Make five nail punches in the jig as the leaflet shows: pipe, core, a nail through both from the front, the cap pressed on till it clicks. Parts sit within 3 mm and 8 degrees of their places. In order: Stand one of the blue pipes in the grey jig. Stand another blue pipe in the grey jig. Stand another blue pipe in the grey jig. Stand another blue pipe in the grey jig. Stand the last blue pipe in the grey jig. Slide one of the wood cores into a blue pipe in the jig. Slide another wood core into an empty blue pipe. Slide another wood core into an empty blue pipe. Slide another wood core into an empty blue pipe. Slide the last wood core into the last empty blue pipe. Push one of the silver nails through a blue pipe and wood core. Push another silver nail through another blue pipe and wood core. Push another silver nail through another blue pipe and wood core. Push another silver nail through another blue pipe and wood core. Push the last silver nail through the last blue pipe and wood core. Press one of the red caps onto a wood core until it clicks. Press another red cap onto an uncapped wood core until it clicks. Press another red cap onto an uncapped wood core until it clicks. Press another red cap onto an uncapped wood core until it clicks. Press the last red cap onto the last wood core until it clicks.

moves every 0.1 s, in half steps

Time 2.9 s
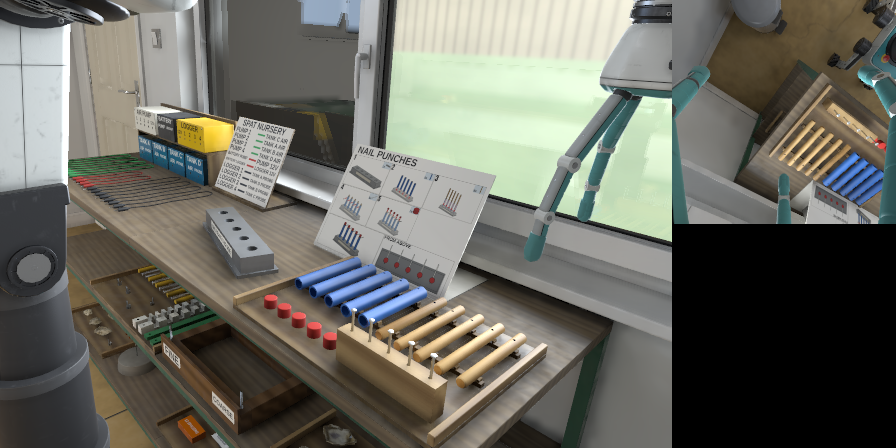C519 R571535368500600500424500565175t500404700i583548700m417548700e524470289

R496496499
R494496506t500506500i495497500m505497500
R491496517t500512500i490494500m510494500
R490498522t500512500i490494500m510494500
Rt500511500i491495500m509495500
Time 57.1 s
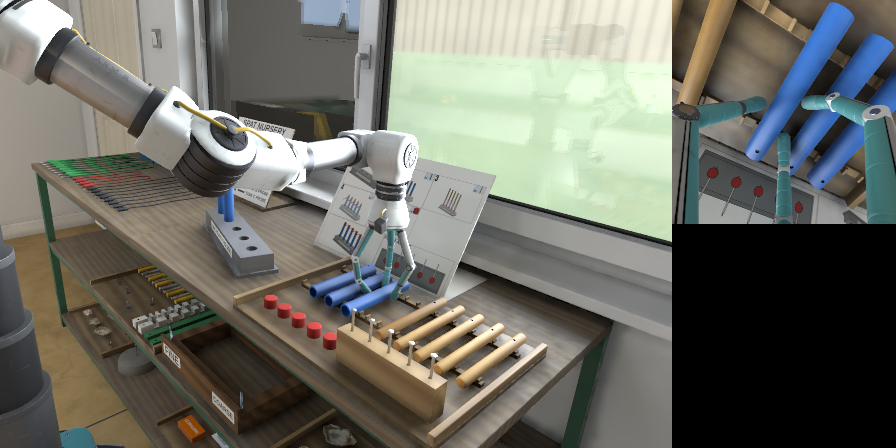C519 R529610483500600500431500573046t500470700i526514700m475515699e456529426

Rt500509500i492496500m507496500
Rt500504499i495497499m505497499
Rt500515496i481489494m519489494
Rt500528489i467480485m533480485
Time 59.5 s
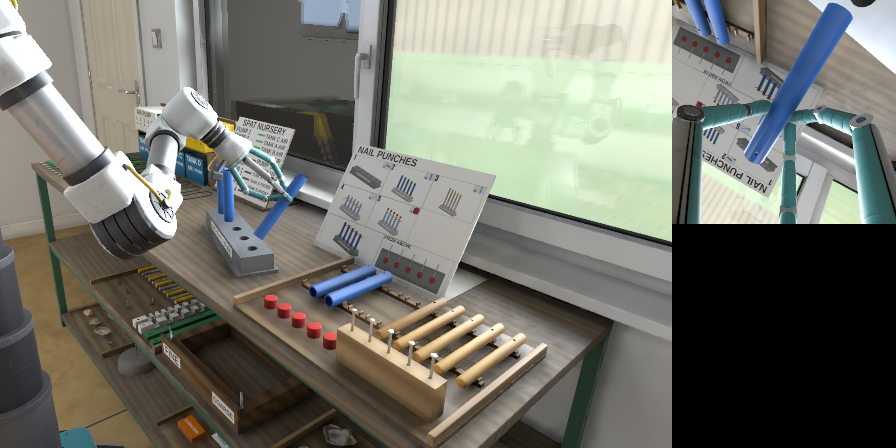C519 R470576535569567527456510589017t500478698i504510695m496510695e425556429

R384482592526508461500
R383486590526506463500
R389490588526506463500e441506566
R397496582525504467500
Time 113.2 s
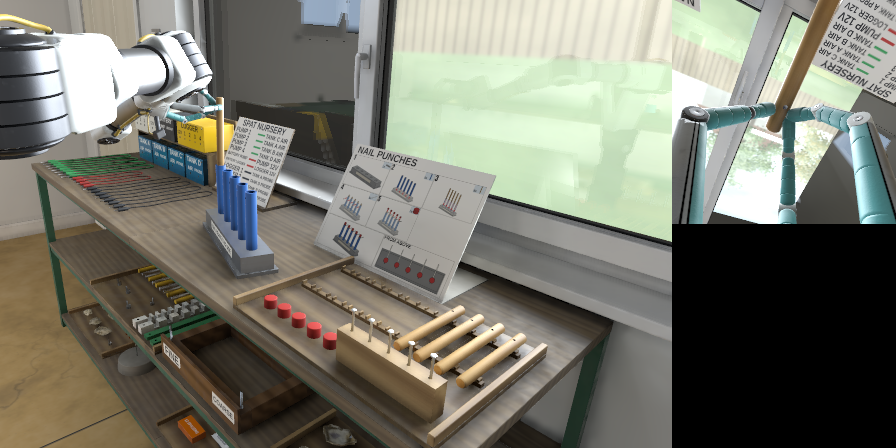C519 R421533584572510569432490573010t500483698i505507696m498508695e431502470

R490584495
R495600497
R500608500
R504606505
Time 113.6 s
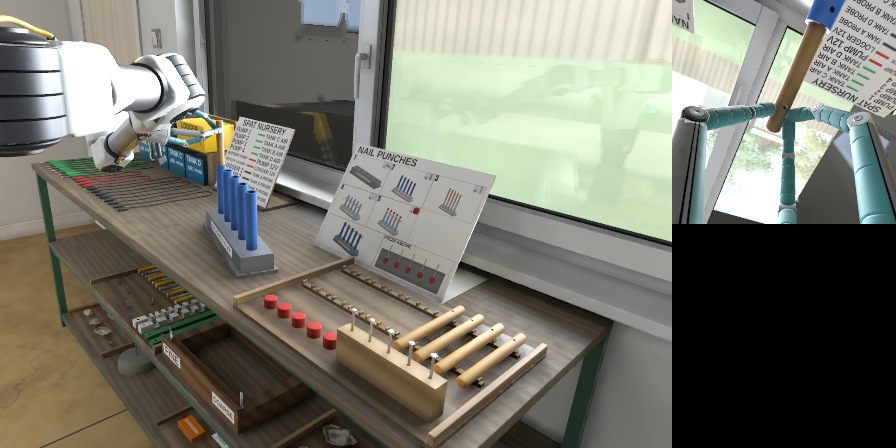C519 R421549584572509568432490573010t500483698i505507696m498508695e427511470

R502596508
R502578508e472572492
R504558505e477560494
R501536502
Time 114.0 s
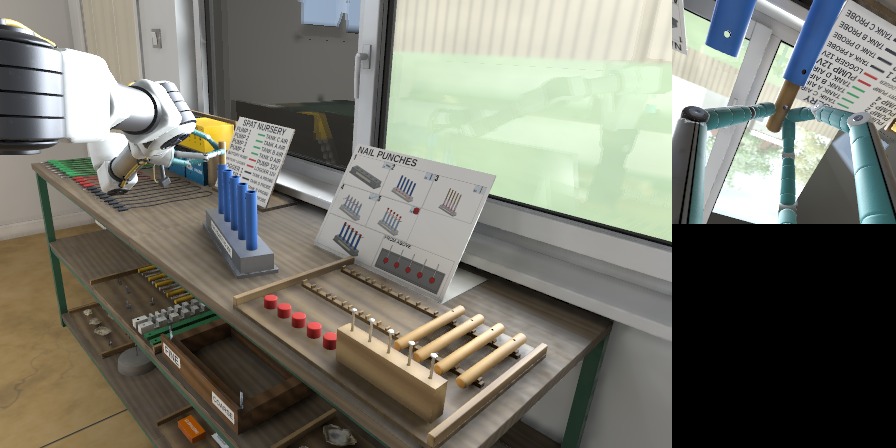C519 R421562586572509568432490573010t500483698i505507696m498508695e423523469

hold
hold
Ri472474480
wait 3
R499496498
R502496499
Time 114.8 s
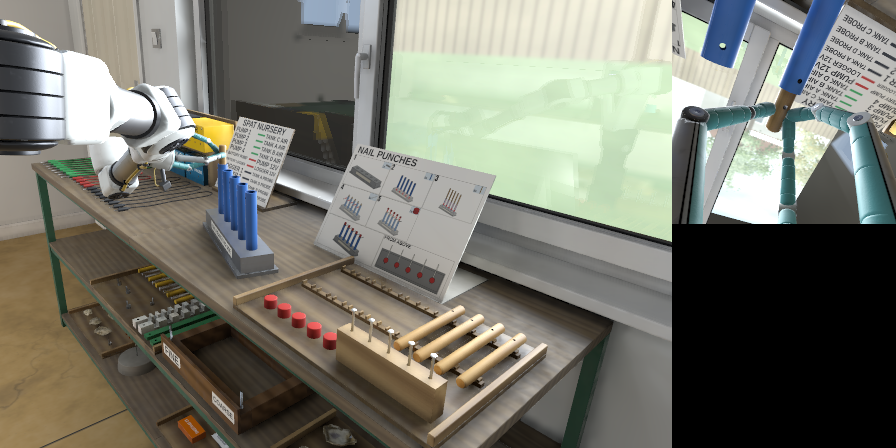C519 R421564586572509569432490573010t500483698i505507696m498508695e423525469

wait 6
R499498498
hold
hold
Rt500515495i485486491m513489493
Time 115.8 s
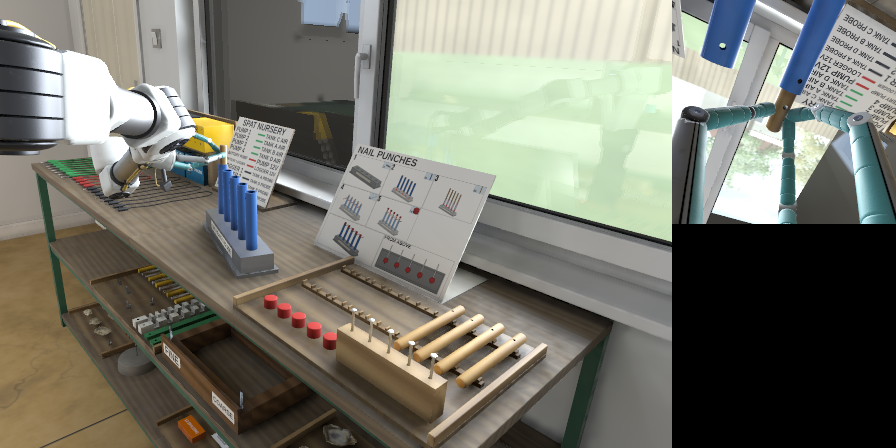C519 R422564586572509569432490573010t500483698i505507696m498508695e423525469

Rt500499500i500500501m501500500
Ri501500500m499500500
Rt500499500i501501500m499501500
Rt500498500i501501499m498501500
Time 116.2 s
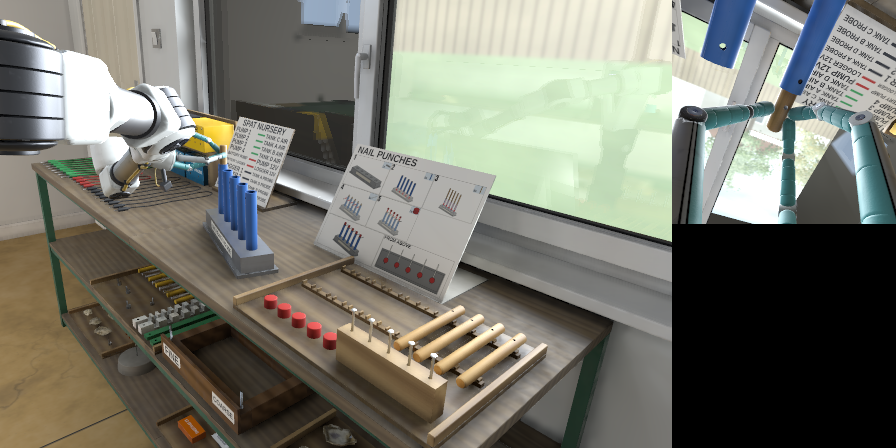C519 R422564586572509569432490573014t500481698i508508696m496509696e423525469

Rt500497500i502501500m498501500
Rt500492501i510504502m488504502
Rt500492501i512504503m485504503
Rt500495501i511504502m486503503
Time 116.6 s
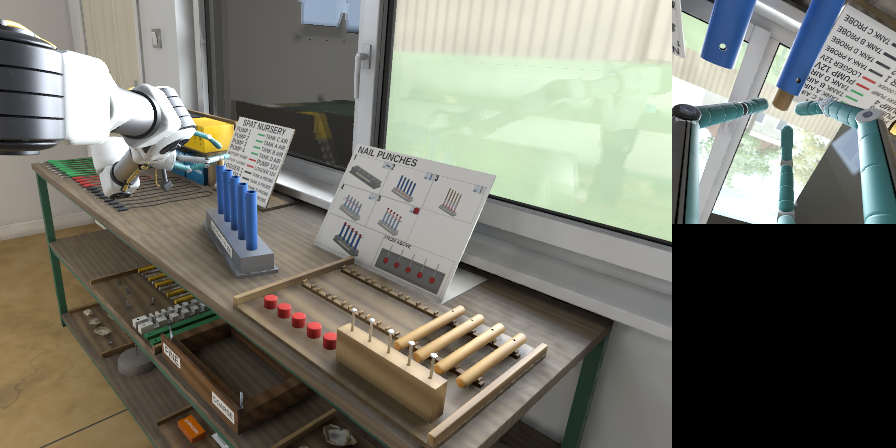C519 R422564586572509569432490573034t500472699i518512699m483513698e423525469

Rt500500501i506502501
R494496494t500502501m496500501
R488494487
R485494486i501500501
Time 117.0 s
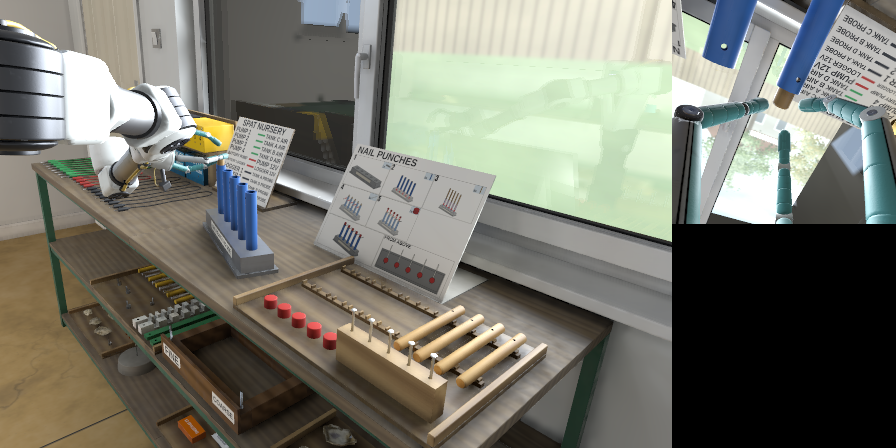C519 R421564585572509569432490573039t500474700i522513699m478513699e423525469

Rm499500500
hold
hold
R497498497
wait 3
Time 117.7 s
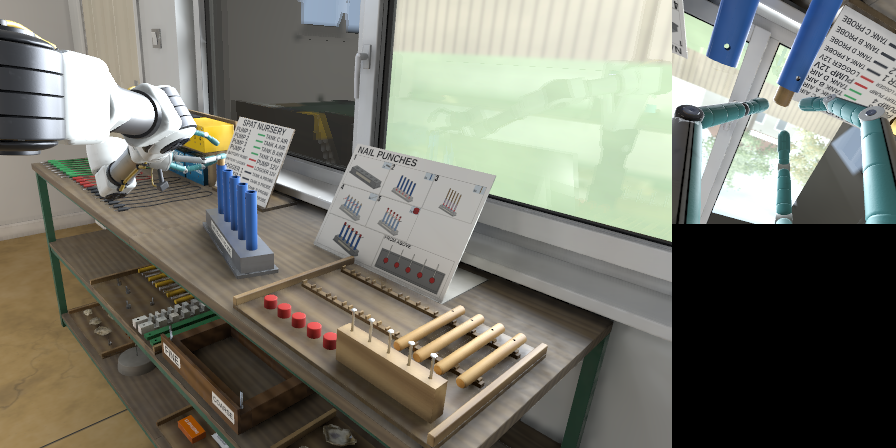C519 R420563584572509569432490573040t500474700i522513700m477513700e423525469

R481492479
R469484459498500501500
R486470433494500506500
R520460414489500512500e599446497
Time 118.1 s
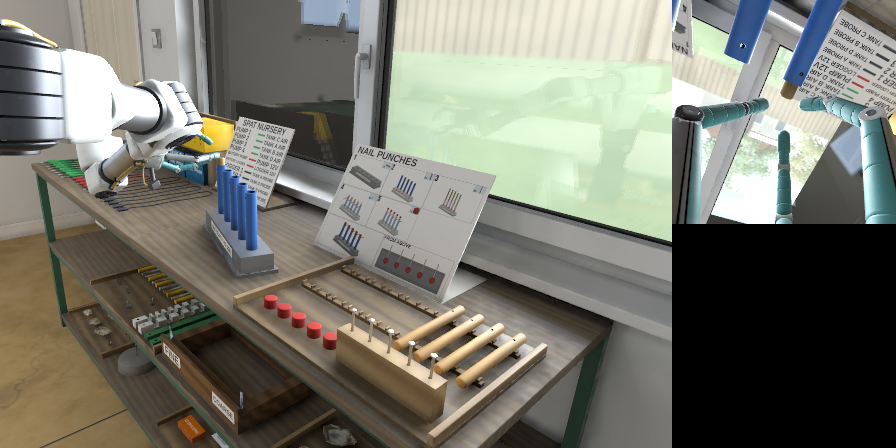C519 R417561578572512569432490573040t500474700i522513700m477513699e426523469

R564458407484498517500e643438483
R595464406481498520500e661440467
R612472407478498523500e667450451
R618480407478498525500e661458438
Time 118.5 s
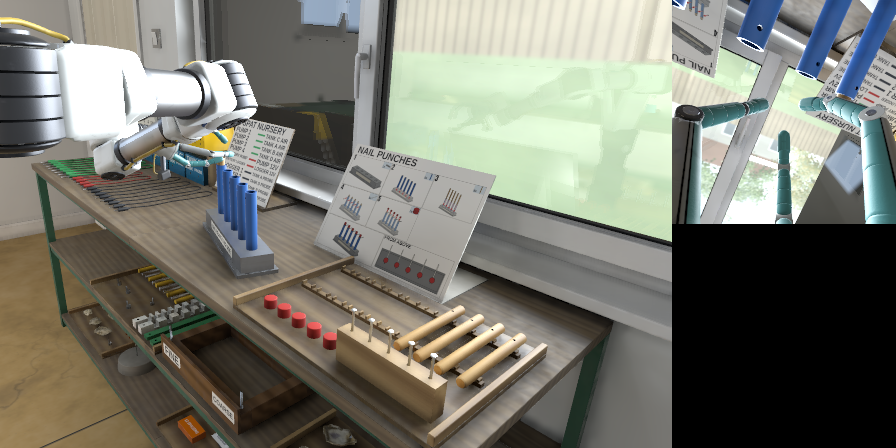C519 R432557563568527568432490572040t500474700i522513700m477513699e451513465

R619484409478498525500e658464422
R619488409478498523500e649468413
R619492411478498523500e640472403
R619498411476498524500e632478393
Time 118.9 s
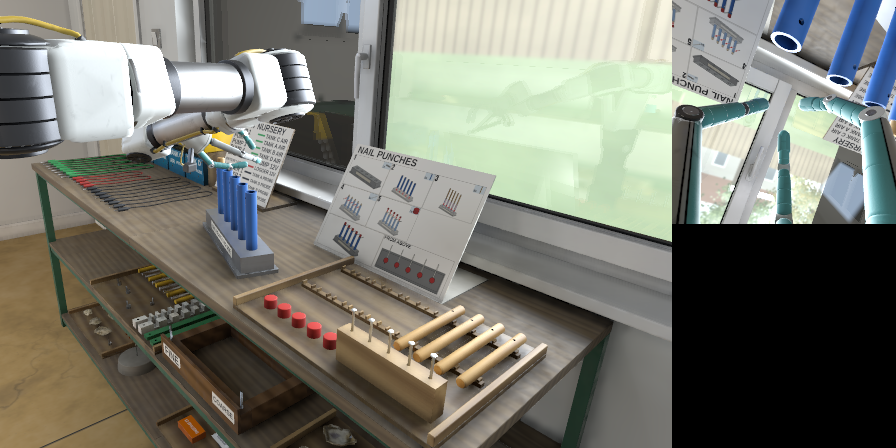C519 R452557548562544565432490572040t500474700i522513700m477513699e477507452

R619502411476498524500e625482382
R617508412476496524500e614486375
R616516414478496525500e603490370
R614524415478496525500e594496363
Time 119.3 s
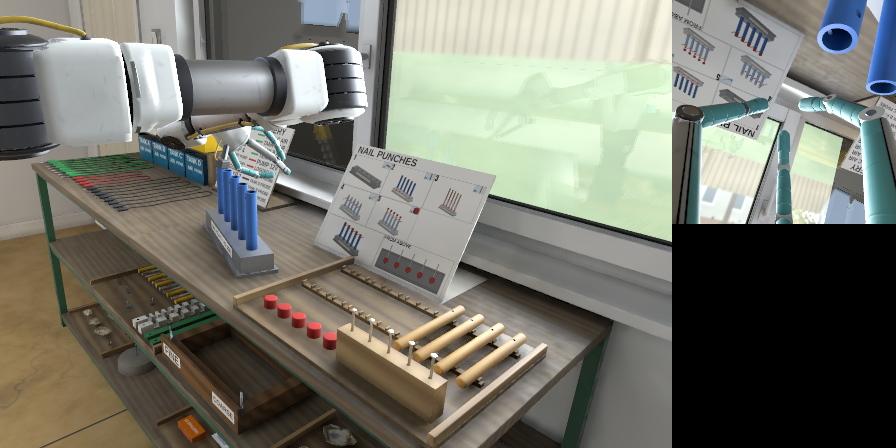C519 R471561534553561559431489572040t500474700i522513700m477513699e496504432

R614534415478498523500e580500365
R613536417478498523500e568502366
R613538417480498523500e556502370
R613540417480496523500
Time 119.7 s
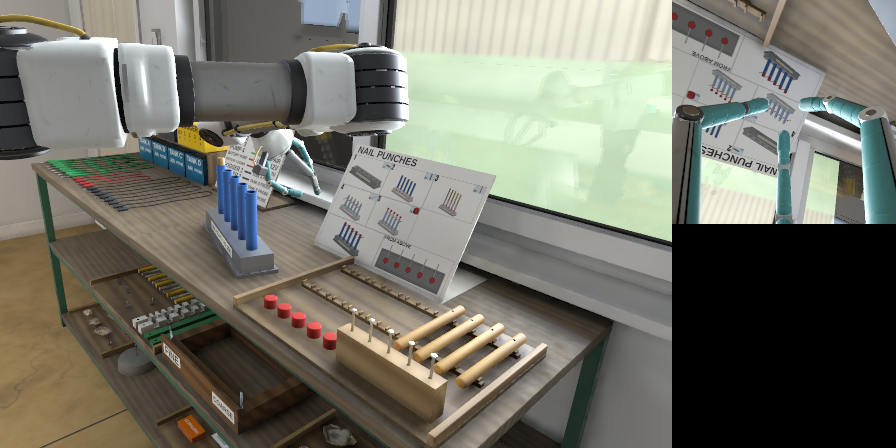C519 R489568520543574552432489572040t500474700i522513700m477513699e508504410

R615542417478496523500
R615542419478496523500
R613540419478496523500
R613540419480496523500
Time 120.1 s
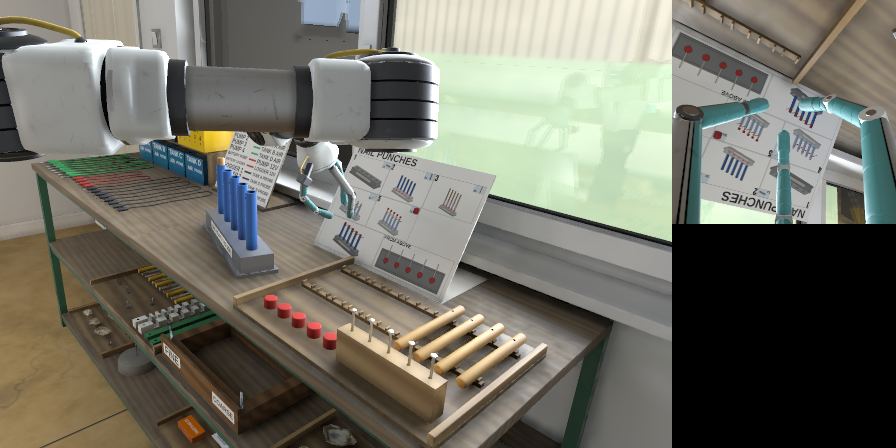C519 R508576507531585543431489572040t500474700i522513700m477513699e514505391

R613540419480498523500
R615542417478498523500
R615542419478498523500
R615542419478496523500
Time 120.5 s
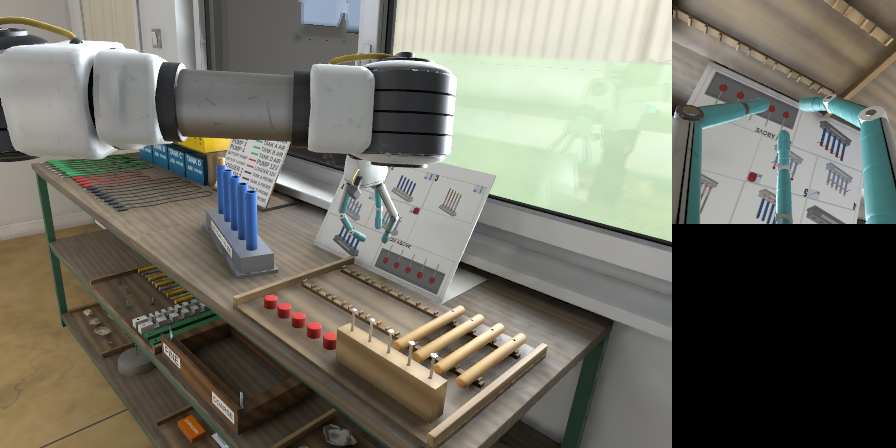C519 R526584493519593533432488572040t500474700i522513700m477513699e515506378

R613542419480496523500
R613542419480496523500
R613542419479496521500
R613542419479496521500e502496527
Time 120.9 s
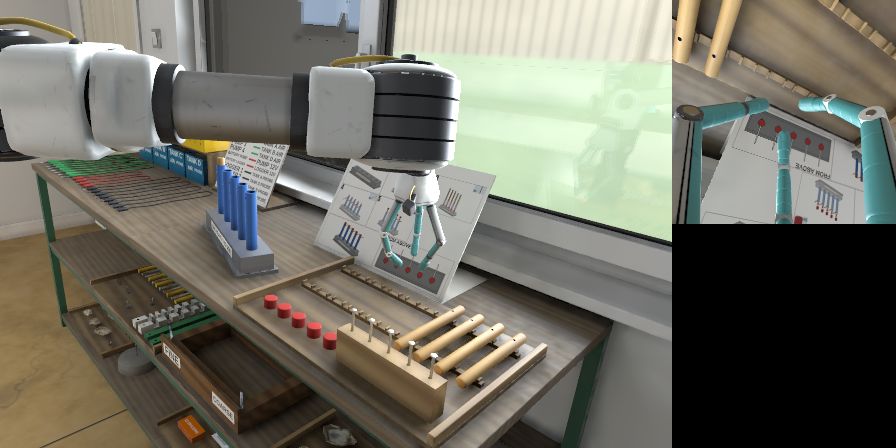C519 R544592479506597522432488572040t500474700i522513700m477513699e515507375

R608542423479496521500e499494544
R602536429481498520500
R582530441484498515500
R563522453487498512500
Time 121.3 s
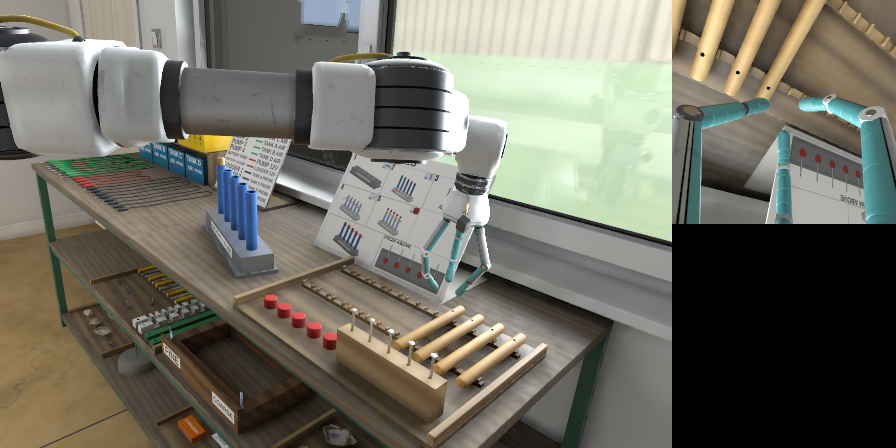C519 R559598469495599513432487572040t500474700i522513700m477513699e515506381

R537512470
hold
hold
hold
hold
